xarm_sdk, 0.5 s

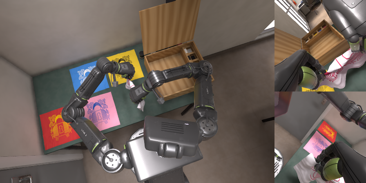R 304 19 248, 1 -1 -100, -5 100 -1, 0, tips 18 40 122, 23 53 125, 5 45 124, -13 47 122, -27 49 109. L 459 22 250, 0 0 -100, -1 100 0, 0, tips 15 -40 122, 22 -49 125, 3 -44 124, -12 -47 122, -28 -49 110. Base. Camera 43 83 1194, 32 -8 -95, -32 -95 -3
right.set_servo_cartesian([304.0, 19.1, 247.9, -179.5, 0.3, -177.3])
right.set_gripper_position(0)
right.move_thumb(18.1, 40.3, 122.2)
right.move_index(22.9, 52.7, 125.5)
right.move_middle(4.9, 44.6, 124.3)
right.move_ring(-12.5, 46.6, 121.8)
right.move_little(-27.4, 48.6, 109.5)
left.set_servo_cartesian([458.7, 22.2, 249.8, -179.7, -0.2, -179.4])
left.set_gripper_position(0)
left.move_thumb(15.2, -39.9, 122.5)
left.move_index(21.9, -49.1, 125.1)
left.move_middle(3.2, -43.7, 123.8)
left.move_ring(-12.5, -47.4, 121.9)
left.move_little(-27.7, -48.5, 109.6)
base.move(0.0, 0.0, 0.0)

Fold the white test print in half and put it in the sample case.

right.set_servo_cartesian([304.2, 17.6, 247.9, -179.5, 0.2, -177.3])
right.move_thumb(19.1, 67.1, 108.3)
right.move_index(19.0, 33.7, 116.4)
right.move_middle(5.2, 38.1, 120.4)
right.move_ring(-12.5, 46.5, 121.8)
right.move_little(-27.4, 48.5, 109.5)
left.set_servo_cartesian([458.9, 21.1, 249.5, -179.8, -0.2, -179.4])
left.move_thumb(19.2, -68.7, 107.4)
left.move_index(19.4, -32.9, 116.5)
left.move_middle(5.1, -37.9, 119.8)
left.move_little(-27.5, -49.1, 109.6)
base.move(27.5, -68.6, 0.0)
